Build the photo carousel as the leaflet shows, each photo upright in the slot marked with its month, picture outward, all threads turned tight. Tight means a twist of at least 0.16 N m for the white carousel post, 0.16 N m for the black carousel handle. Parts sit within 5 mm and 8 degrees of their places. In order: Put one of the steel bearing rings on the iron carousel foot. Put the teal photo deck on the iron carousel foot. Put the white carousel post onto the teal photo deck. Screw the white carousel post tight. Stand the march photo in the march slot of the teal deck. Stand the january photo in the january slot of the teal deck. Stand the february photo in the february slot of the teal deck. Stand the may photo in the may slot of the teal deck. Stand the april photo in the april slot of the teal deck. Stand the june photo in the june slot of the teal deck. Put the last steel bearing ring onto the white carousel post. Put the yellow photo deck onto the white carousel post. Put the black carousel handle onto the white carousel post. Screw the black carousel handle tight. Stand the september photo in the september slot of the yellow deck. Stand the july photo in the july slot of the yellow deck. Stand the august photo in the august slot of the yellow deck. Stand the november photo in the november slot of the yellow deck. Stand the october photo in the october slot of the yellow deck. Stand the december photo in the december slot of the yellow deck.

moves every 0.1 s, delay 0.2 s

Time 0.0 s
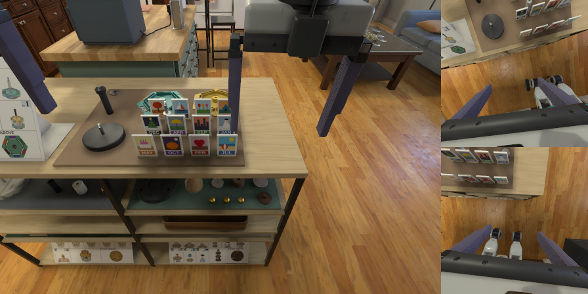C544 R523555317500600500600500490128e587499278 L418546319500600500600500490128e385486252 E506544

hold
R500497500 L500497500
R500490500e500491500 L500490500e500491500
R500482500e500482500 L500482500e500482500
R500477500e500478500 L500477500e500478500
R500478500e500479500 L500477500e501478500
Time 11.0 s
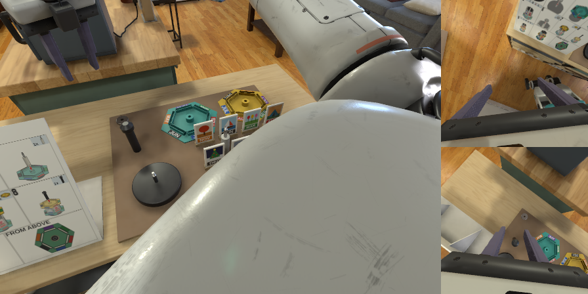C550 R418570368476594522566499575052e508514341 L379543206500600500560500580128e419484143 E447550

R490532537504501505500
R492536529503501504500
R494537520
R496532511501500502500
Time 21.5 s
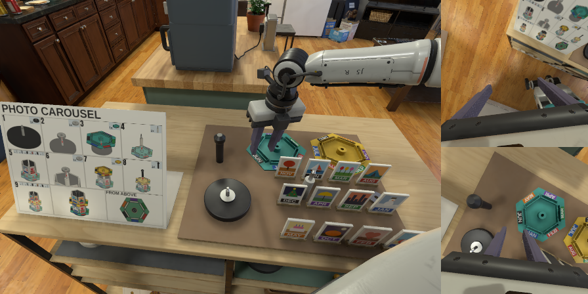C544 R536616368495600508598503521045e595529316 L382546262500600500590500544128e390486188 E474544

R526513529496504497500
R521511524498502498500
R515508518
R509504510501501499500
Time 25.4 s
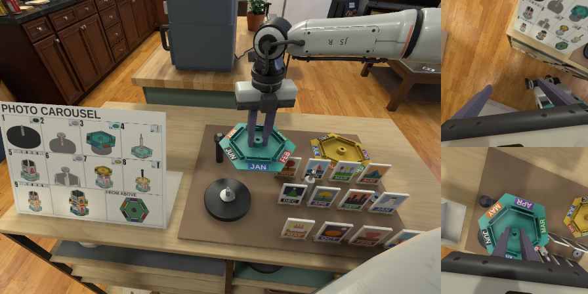C544 R519601349500600501600500507027e587521319 L382545262500600500590500544128e390486188 E474544

R468510464e478495507
R478517474499501500500
R488524485
R495524494
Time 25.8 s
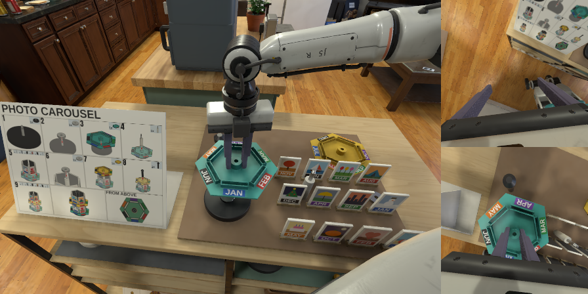C544 R506606335501600501600499506027e578521322 L382546262500600500590500544128e390486188 E474544

R499520499500500501500
R500511500
R500503500
hold
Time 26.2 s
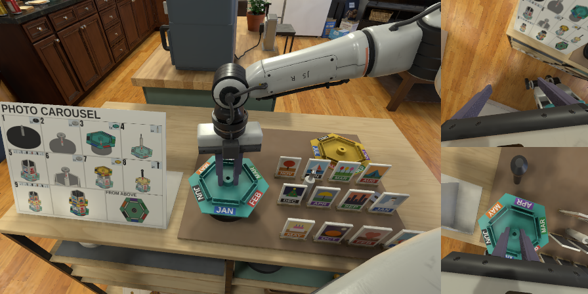C544 R505615333500600500600500506027e576524323 L382546262500600500590500544128e390486188 E474544

hold
R500502500
R500506499
R500508499
R500508500
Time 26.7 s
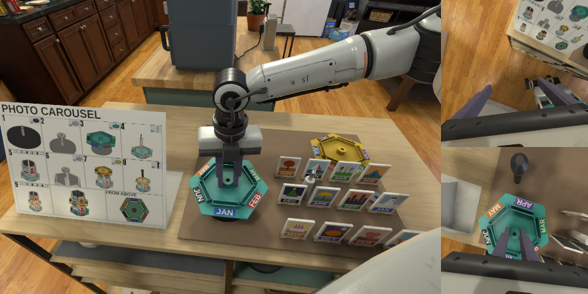C544 R505615333500600500600500506027e576525323 L382546262500600500590500544128e390486188 E474544

R500511500
R500515500
R500516500
R500515500
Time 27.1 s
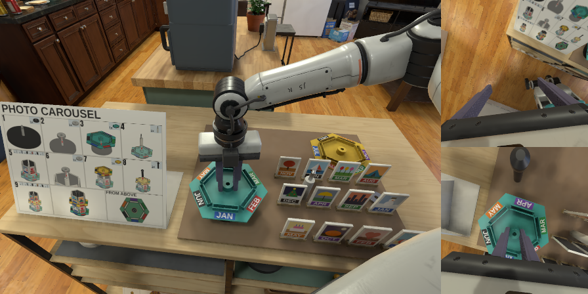C544 R505621333500600500600500506027e575528324 L382546262500600500590500544128e390486188 E474544

R500509500
hold
hold
R500500500500500500517
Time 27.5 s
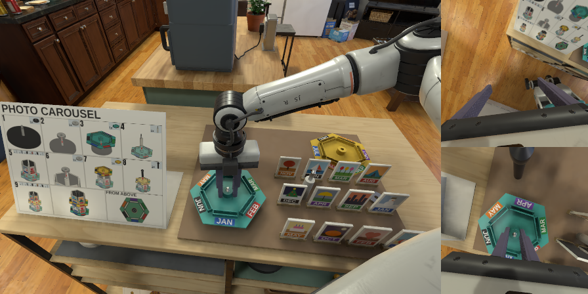C544 R505626333500600500600500506027e574530324 L382546262500600500590500544128e390486188 E474544

hold
hold
hold
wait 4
R500498500
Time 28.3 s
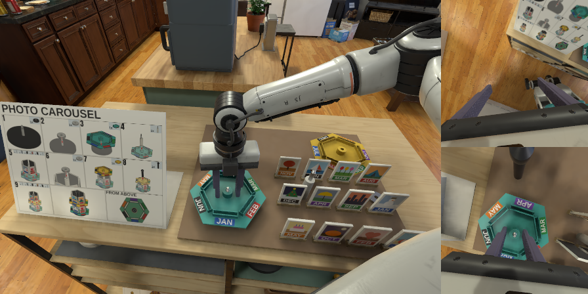C544 R505626333500600500600500506044e574530324 L382546262500600500590500544128e390486188 E474544

R500488500e501491499
R502476500
R510466501
R519461501500500500497
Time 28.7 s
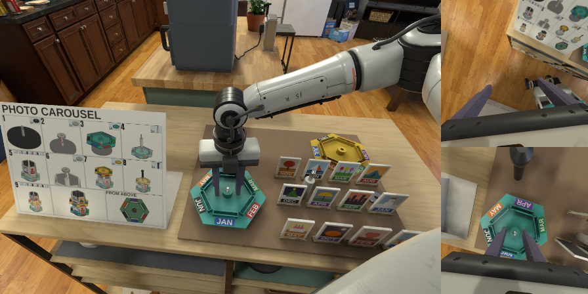C544 R505621333500600500600500506044e575527324 L382546262500600500590500544128e390486188 E474544

R531466502
R543475503
R549483503
R551489503
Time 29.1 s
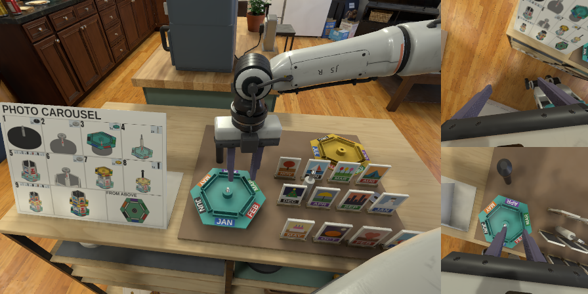C544 R519606334499600501600501506041e591523317 L382546262500600500590500544128e390486188 E474544

R553494504
R553496504
R550496503
R546496503
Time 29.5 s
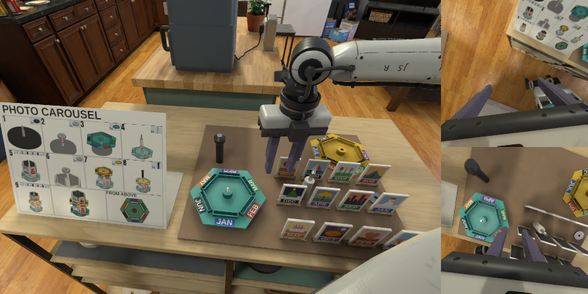C544 R542602335499600500600501506041e610528304 L382546262500600500590500544128e390486188 E474544

R537497503
R528498502
R515499501
hold
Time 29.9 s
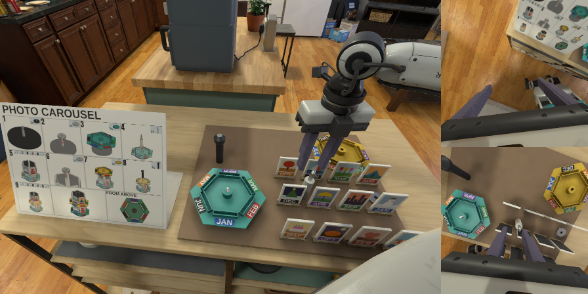C544 R559601336499600500600501506041e620533293 L382546262500600500590500544128e390486188 E474544

R500500501
hold
R500503500
R500514500
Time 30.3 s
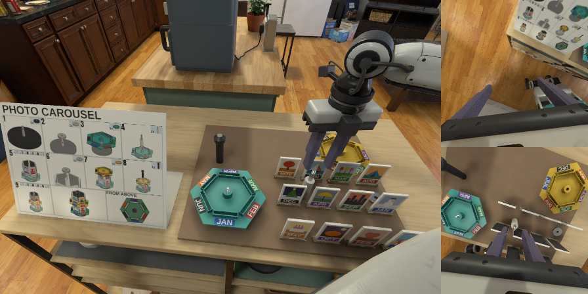C544 R559601336500600500600500506041e621534293 L382546262500600500590500544128e390486188 E474544

R500526501
R500534501
R500536500
R500530500
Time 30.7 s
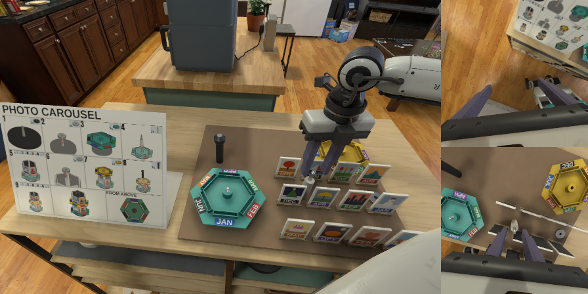C544 R559611337500600500600500506041e620535293 L382546262500600500590500544128e390486188 E474544

R500521500
R500510500
hold
hold
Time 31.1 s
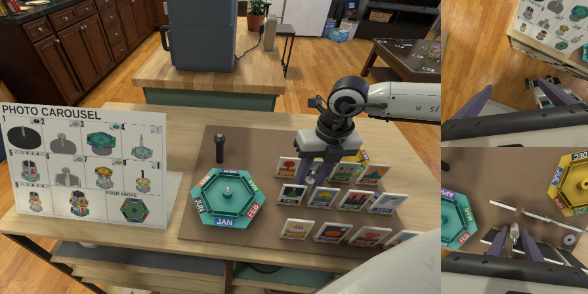C544 R559621337500600500600500506041e619535295 L382546262500600500590500544128e390486188 E474544

R500500500500500500460
hold
hold
hold
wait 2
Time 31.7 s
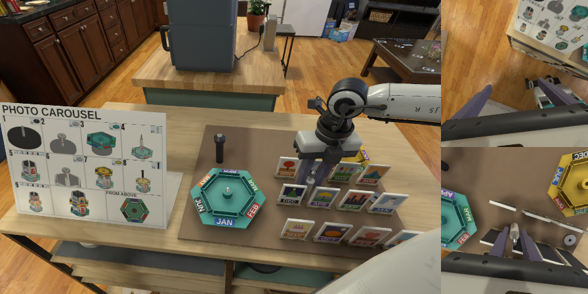C544 R559621337500600500600500506024e619535295 L382546262500600500590500544128e390486188 E474544

R500499500
R500495500
R499489501
R495481502500499500500
R488476504500496500500
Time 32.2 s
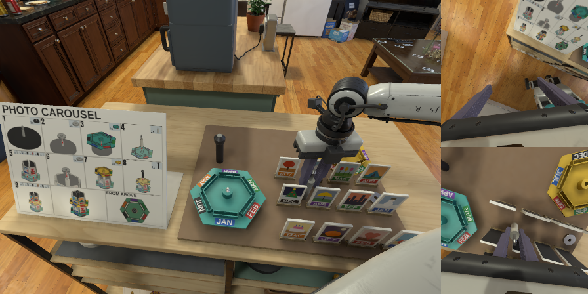C544 R559619336500600500600500506024e619535294 L382546262500600500590500544128e390486188 E474544

R474475508500487500500e483485519
R460476513500478500500e471480531
R451478514500471500500e464480534
R447483510500465500500e459481533
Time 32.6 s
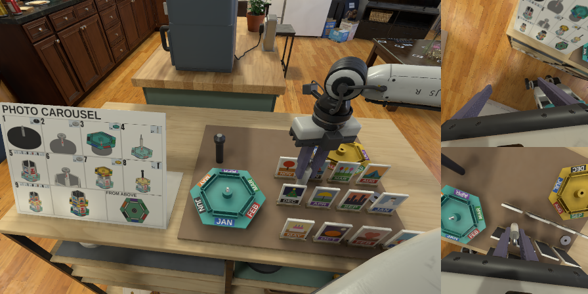C544 R551608339500600500598500520024e612529303 L382546262500600500590500544128e390486188 E474544

R446484503501463500500
R446484494501463501500
R449485485500465501500
R453487480500469501500
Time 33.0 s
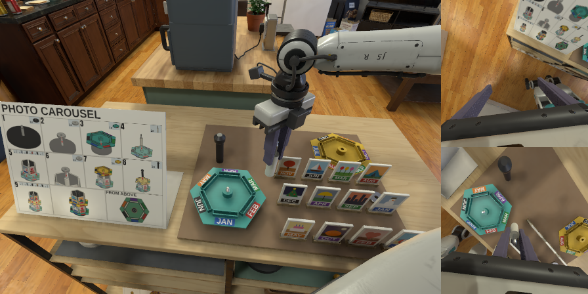C544 R524600341501600501569499572024e594522315 L382546262500600500590500544128e390486188 E474544

R460496482500479500500e467492512
R469506485500489500500e473496509
R482513491500495501500e486501505
R494516496
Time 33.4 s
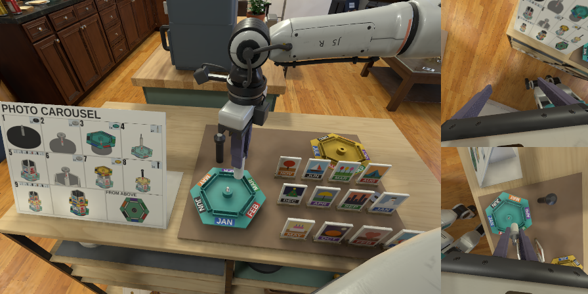C544 R507598334501600501541499591024e579519321 L382546262500600500590500544128e390486188 E474544

R499510499
R500503500
hold
R500500500
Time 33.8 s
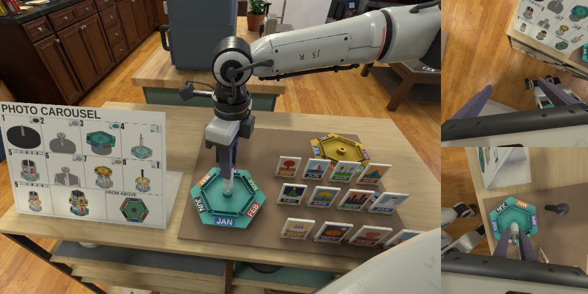C544 R505602333500600501540499592024e578520322 L382546262500600500590500544128e390486188 E474544

hold
R500503500499500500500
R500505500499500499500
R500506501
R500506501
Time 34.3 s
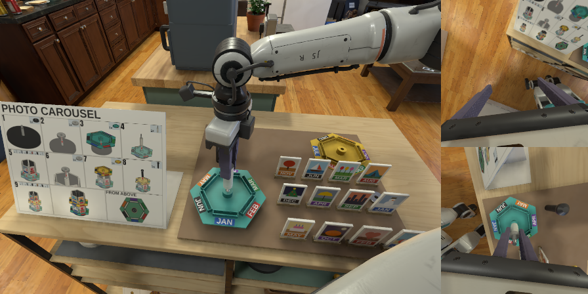C544 R505603333500600500540500592024e577521322 L382545262500600500590500544128e390486188 E474544

R500506500
R500506500
R500504500
hold
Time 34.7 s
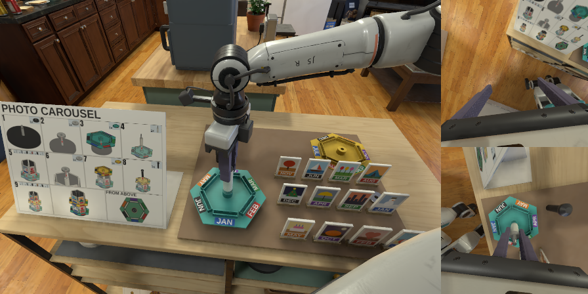C544 R505606333501600500540500592024e577522323 L382545262500600500590500544128e390486188 E474544

hold
R500501500500524500500
R500501500500549500500
R500501500500557500500e500495499
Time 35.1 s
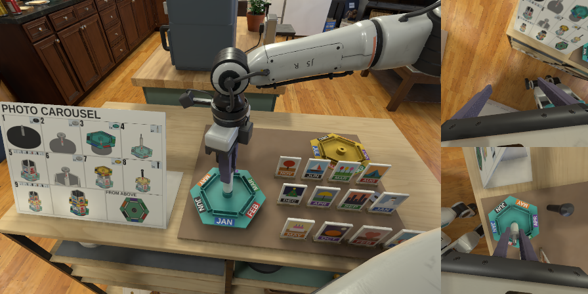C544 R505606333501600500553500585024e577522323 L382546262500600500590500544128e390486188 E474544

R500501500501557500500
R499501500501557500500
R499501500500557500500e497497500
R499501500501557500500
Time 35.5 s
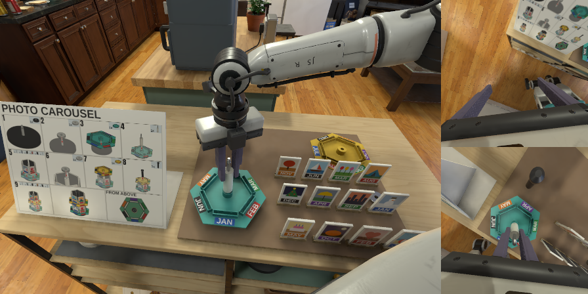C544 R505606333500600499600500503024e577520322 L382545262500600500590500544128e390486188 E474544

R499501500501557500500
R499501500500557500500e497494499
R499501500500557500500
R499501500500557499500
